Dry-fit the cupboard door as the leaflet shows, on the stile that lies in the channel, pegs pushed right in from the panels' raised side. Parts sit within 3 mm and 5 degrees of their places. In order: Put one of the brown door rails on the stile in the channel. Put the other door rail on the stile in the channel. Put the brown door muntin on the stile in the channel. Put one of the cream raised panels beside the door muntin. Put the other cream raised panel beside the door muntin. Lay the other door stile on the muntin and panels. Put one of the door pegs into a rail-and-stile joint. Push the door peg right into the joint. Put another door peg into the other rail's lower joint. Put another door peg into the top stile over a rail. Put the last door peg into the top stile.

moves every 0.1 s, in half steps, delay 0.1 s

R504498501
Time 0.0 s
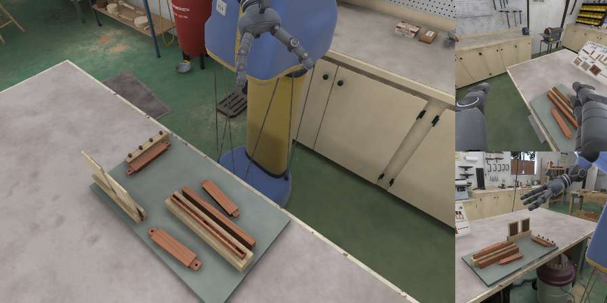C550 R527610409526550417404505473152t500408677i515590678m485590678e404527476

R504500501 B498503501
B494510503
B489519506
B484528509
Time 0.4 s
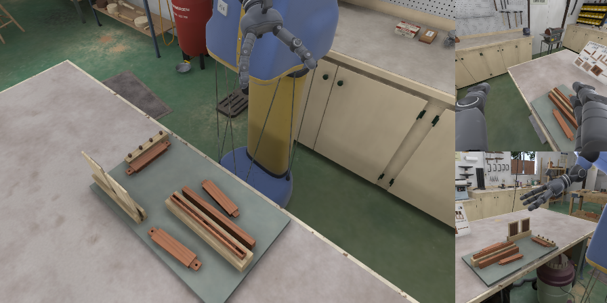C550 R530610409527550417404506472152t500408677i515590678m485590678e407527475

B479537512
B474544514
B470550516
B468553517
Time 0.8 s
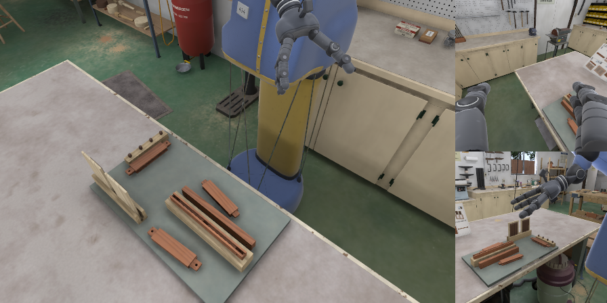C550 R556611402530550419405505468152t500408677i515590678m485590678e427527464

B467555518
B467555518
B467555517
B470551516
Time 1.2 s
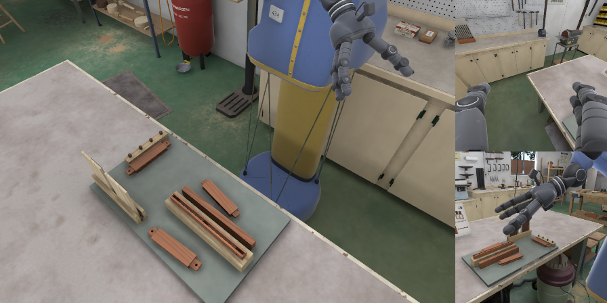C550 R586611397534550420407505464152t500408677i515590678m485590678e457527452

B472547515
B476541513
B481533511
B486523508
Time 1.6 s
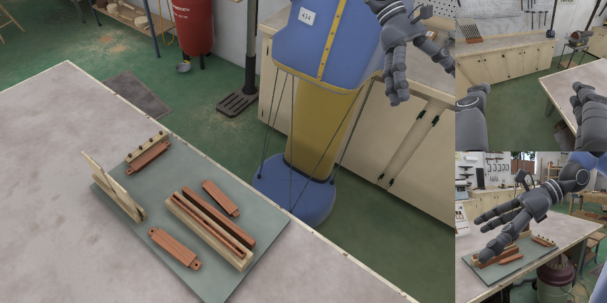C550 R619611392538550422409505459152t500408677i515590678m485590678e484527442

R493496505 B492514505
hold
hold
hold
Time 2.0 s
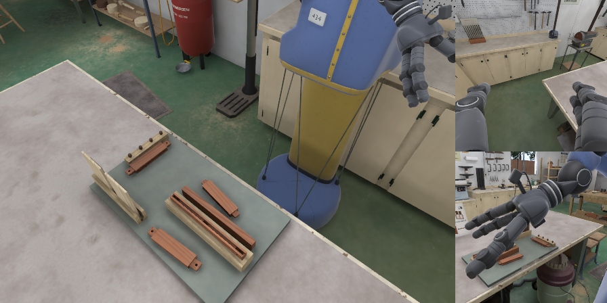C550 R625611392539550422409505458152t500408677i515590678m485590678e492527439

hold
hold
hold
hold
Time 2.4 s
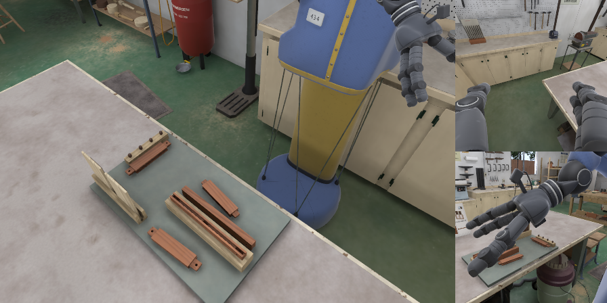C550 R625610392539550422409505458152t500408677i515590678m485590678e493527439

hold
hold
R503502503
R504508501e493514499
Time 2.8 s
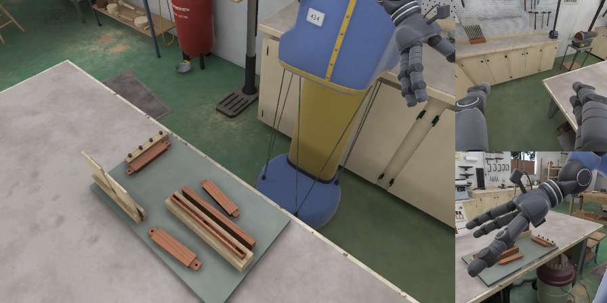C550 R625611392539550422409506458152t500408677i515590678m485590678e493527439

R504514501e492524501
R504522501e492532501
R504530501e492538501
R504536501e493546499
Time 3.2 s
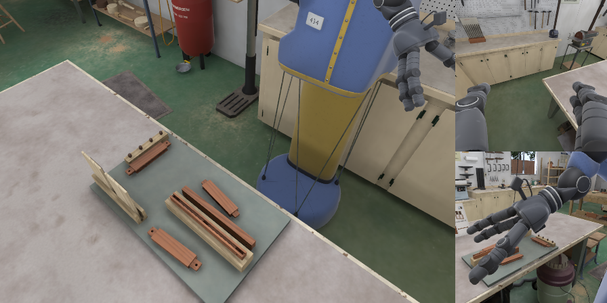C550 R625615392539550422409505458152t500408677i515590678m485590678e493531438

R503542500e491550498
R503548500e494552495
R503548503e494552495
R503544503e494550498
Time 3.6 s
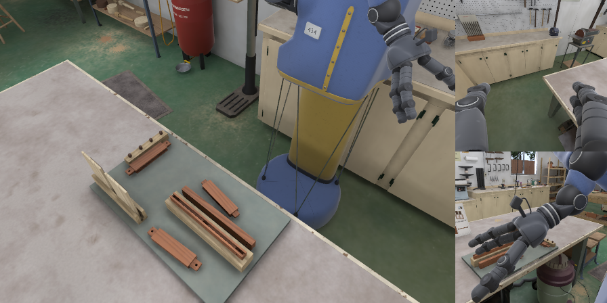C550 R625625392539550422409505458152t500408677i515590678m485590678e493540438

R504540501e493548499
R504538501e492548501
R504538501e492548501
R503538500e492548501
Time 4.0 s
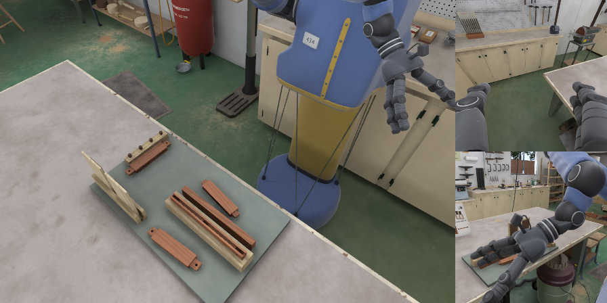C550 R625635392539550422409505458152t500408677i515590678m485590678e494549438

R502540501e493548499
R503540503e493548499
R504540501e493548499
R503540500e493548499
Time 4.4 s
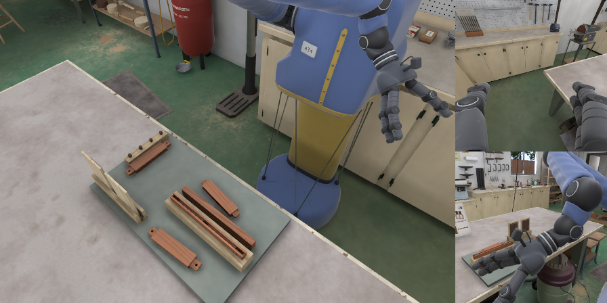C550 R625644392539550422409505458152t500408677i515590678m485590678e493559438

R503538500e492546501
R503540503e493548499
R503538503e493546499
R504538501e493546499
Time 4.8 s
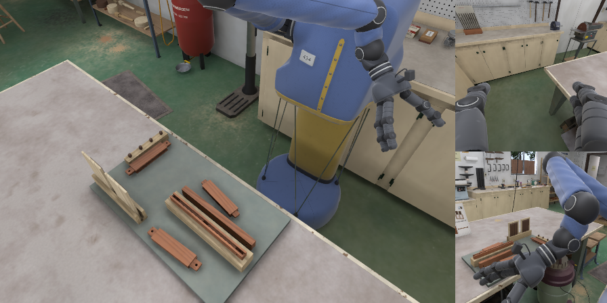C550 R625653392539550422409505458152t500408677i515590678m485590678e493568438

R503538500e492546501
R503540500e493548499
R502538501e493546499
R503538503e493544499
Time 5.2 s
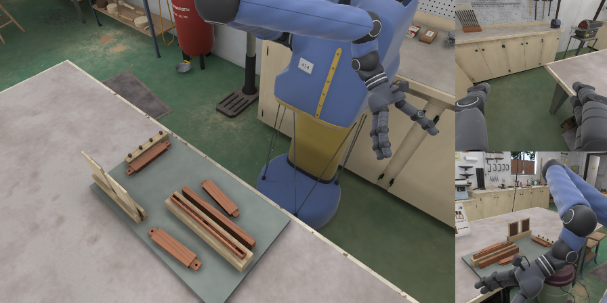C550 R625662392539550422409505458152t500408677i515590678m485590678e493576438

R504538501e493544499
R504536501e493544499
R503536500e492544501
R502536501e492546501
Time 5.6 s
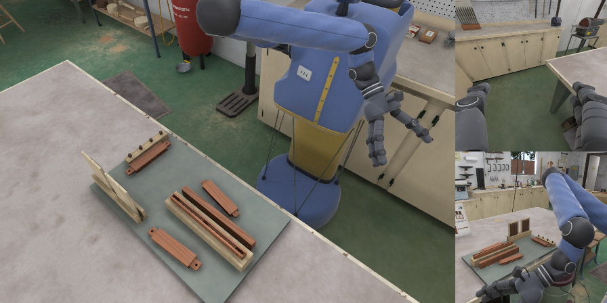C550 R625670392539550422409505458152t500408677i515590678m485590678e493585438

R502538501e493548499
R504540501e494548498
R504540501e494546500
R503540500e493546502
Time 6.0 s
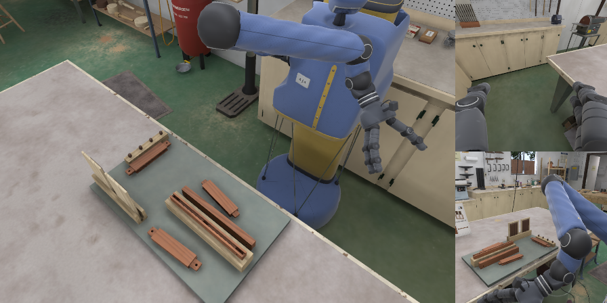C550 R625679392539550422409506458152t500408677i515590678m485590678e493594438

R502542501e493548499
R502538501e493546499
R503532503e493542502
R504524501e492538506
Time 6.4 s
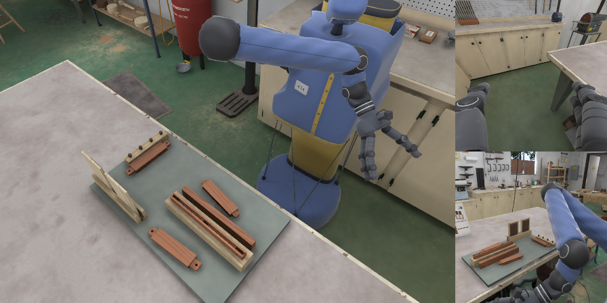C550 R625688392539550422409505458152t500408677i515590678m485590678e493603438

R503518500e492528504
R503510500e492518501
hold
hold
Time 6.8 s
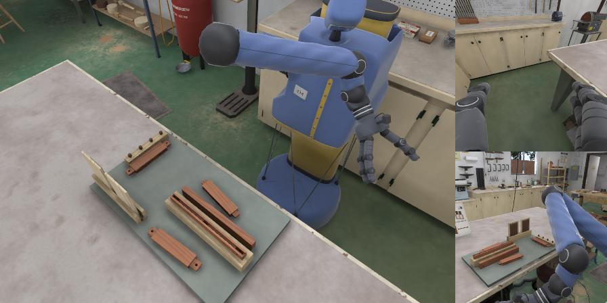C550 R625691392539550422409506458152t500408677i515590678m485590678e493608439

hold
R465496489511508491500t500506500i500494500m500494500
R426488477522516480500t500512500i500488500m500488500
R398482469530522473500i500489500m500489500
R388482466534526471500t500510499i500490499m500490499
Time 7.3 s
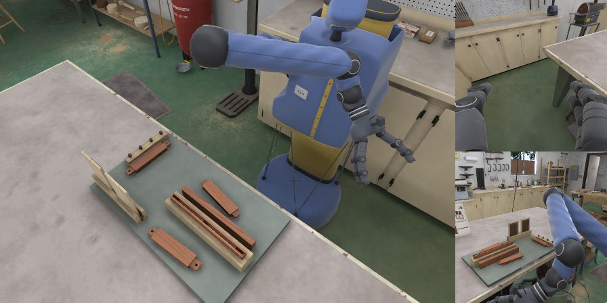C550 R617690389538553424408515465147t500414677i515584679m485584679e481613442

R388480463534530471500t500507499i500490499m500490499
R389482464535530474500t500506500i500489500m500489500e400540572
R390482463535532474500t500506500i500488500m500488500e414532571
R388480463535534474500t500507500i500488500m500488500
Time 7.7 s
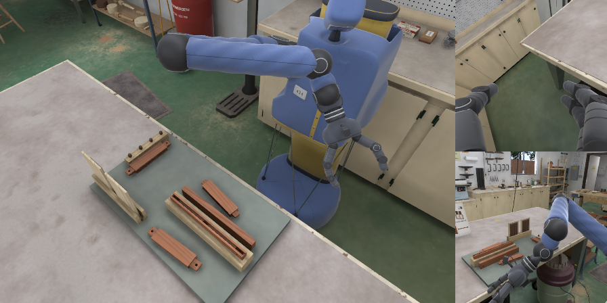C550 R592687382535564432409542492122t500425676i515570678m485570678e456623457

R388480463533534476500t500508500i500488500m500488500
R387482460532536477500t500508500i500488500m500488500
R389484461532538480500t500508500i500488500m500488500
R390484463531538482500t500509500i500488500m500488500
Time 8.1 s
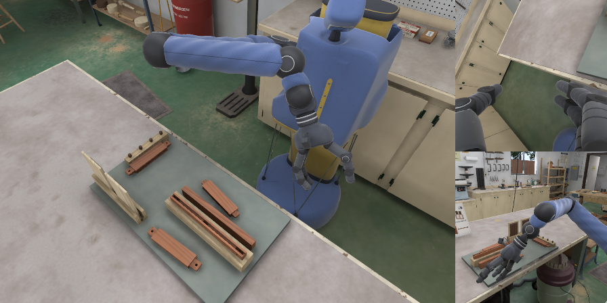C550 R566683373532574441422556528100t500434677i515556678m485556678e442629470

R389484461531540482500t500509500i500495500m500495500
R386486462530542483500t500510500i500495500m500495500e485496527
R390490463530540486500t500509500i500497500m500497500e497466531
R389490461530542486500t500510500e507450529
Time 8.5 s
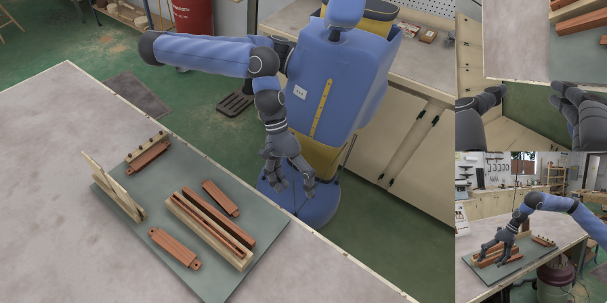C550 R540680365528582451445556562079t500444677i515547678m485547678e437630477

R389490461529544488500t500505500i500494500m500494500e515444523
R386494462527546489500i500499500m500499500e523440517
R386500462528546492500t500505499i500496499m500496499e529448503
R386504462526546493500t500502500i500502500m500502500e538448493
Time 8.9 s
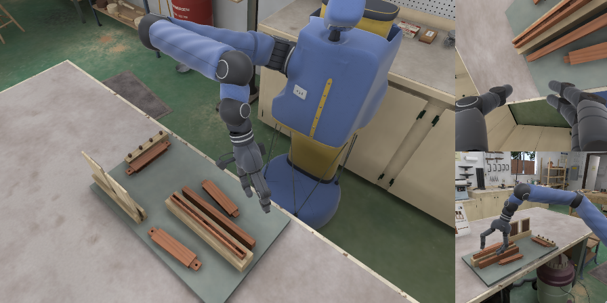C550 R514679357524590462476543587067t500453677i515542678m485542678e440618483

R392508461525546495500e542452481
R389512461525548495500e547460469
R392524461524548497500e552466460
R393534462521546500500e554480449
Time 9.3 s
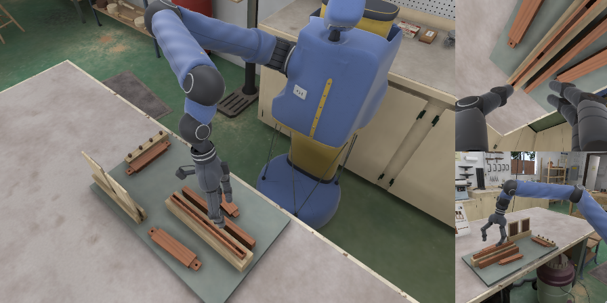C550 R488682349519595474511524596066t500455677i515543678m485543678e449608479

R395538464520546501500e556490437
R398542463519544503500e553510424
R409546465517542504500e548528418
R424556470515536504500e546532421
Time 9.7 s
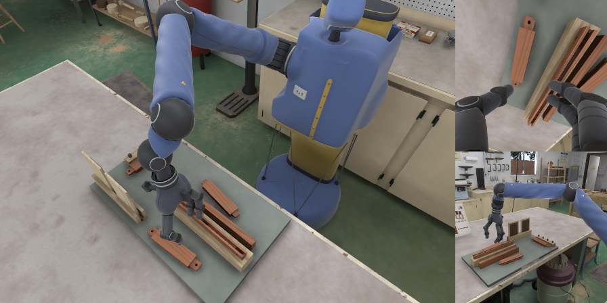C550 R463690341514598485544508589066t500455677i515543678m485543678e460605467

R457558480509522505500e527530447
R491554489e503530471
R505534497500502503500
R506512500
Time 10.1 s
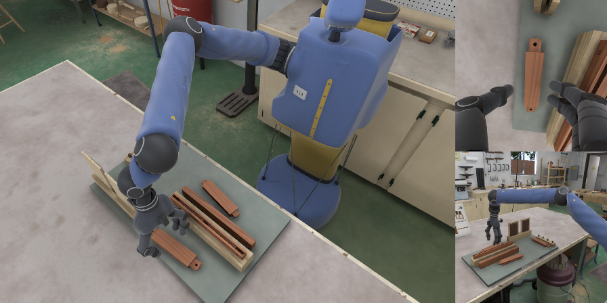C550 R452701337511599490560501580066t500454677i515543678m485543678e466611456

hold
hold
hold
hold
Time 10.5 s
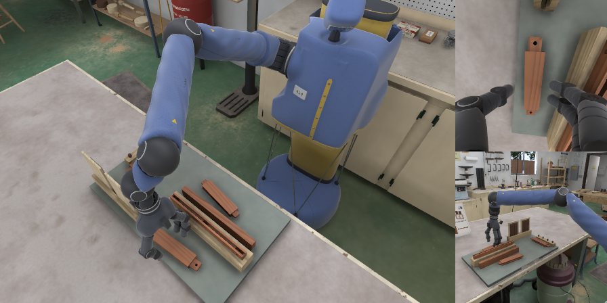C550 R452704336510599490560502580066t500455677i515543678m485543678e465612456

hold
R507496501
hold
hold
hold
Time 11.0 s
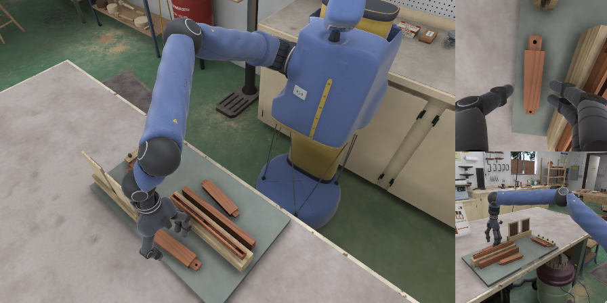C550 R453704336510599490560502580066t500455677i515543678m485543678e465612456

R503514503500498503500t500505500i500495500m500495500
R505530504
R505534504500498503500t500505500i500495500m500495500
R505528504t500505500i500495500m500495500
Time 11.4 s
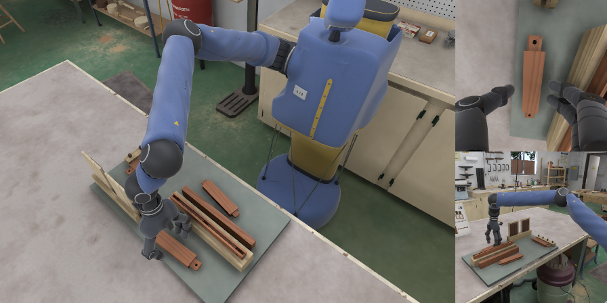C550 R453706337509599491559502581063t500457677i515542678m485542678e464613456

R505516504502500501500t500505500i500495500m500495500
R503504503502500501500t500505500i500495500m500495500
Rt500505500i500495500m500495500
Rt500505500i500495500m500495500
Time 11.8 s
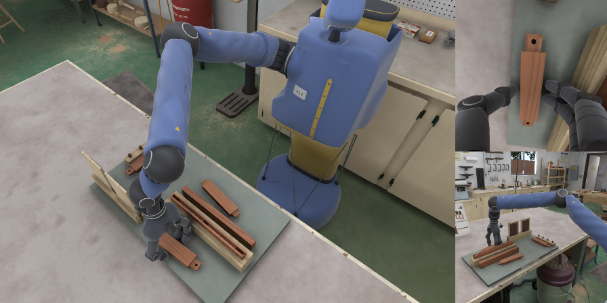C550 R453712337508599491558503581050t500463677i515535678m485535678e463615456

Rt500505500i500495500m500495500
Rt500505500i500495500m500495500
Rt500505500i500495500m500495500
Rt500501500i500495500m500495500
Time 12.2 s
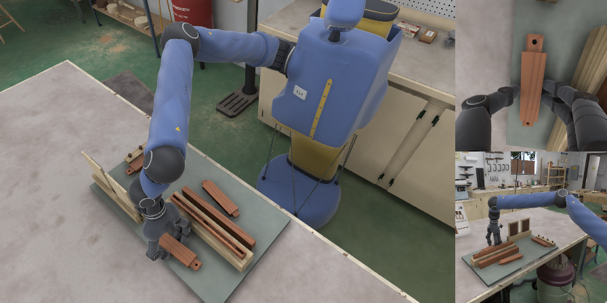C550 R453712337508599491558503581039t500469677i515530678m485530678e463615456

Rt500505498i500497499m500496499
Rt500515495i500490497m500490497
Rt500525491i500483494m500483494
Rt500526490i500481494m500481493
R503492500m500480493
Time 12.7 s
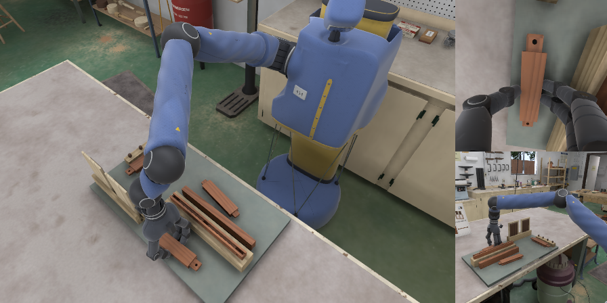C550 R453712337508599491558502581034t500471676i515528678m485528678e463615456

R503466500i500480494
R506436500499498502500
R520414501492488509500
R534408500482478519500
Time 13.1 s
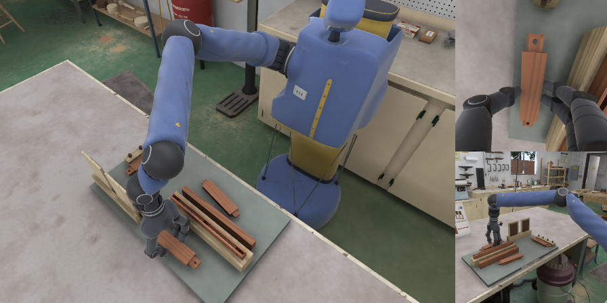C550 R453705337508599491558503581034t500471676i515528678m485527678e465611456

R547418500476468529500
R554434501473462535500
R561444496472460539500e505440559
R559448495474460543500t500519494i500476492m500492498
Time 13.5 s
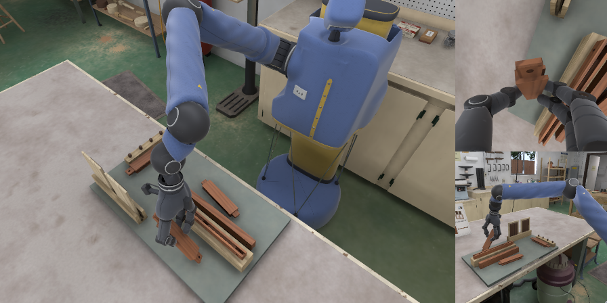C550 R462688336492596475535527590024t500476675i515530679m485516674e466597469

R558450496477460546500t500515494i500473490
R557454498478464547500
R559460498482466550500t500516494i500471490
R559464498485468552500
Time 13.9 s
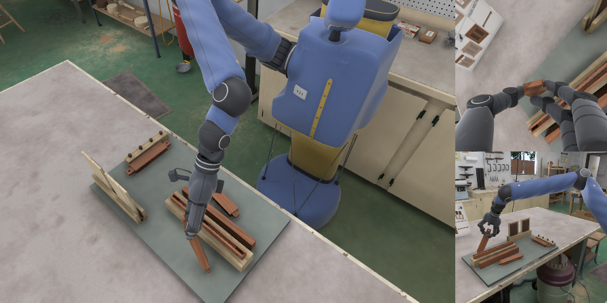C550 R473677335471583453495548588019t500479674i515531679m485508672e472584479

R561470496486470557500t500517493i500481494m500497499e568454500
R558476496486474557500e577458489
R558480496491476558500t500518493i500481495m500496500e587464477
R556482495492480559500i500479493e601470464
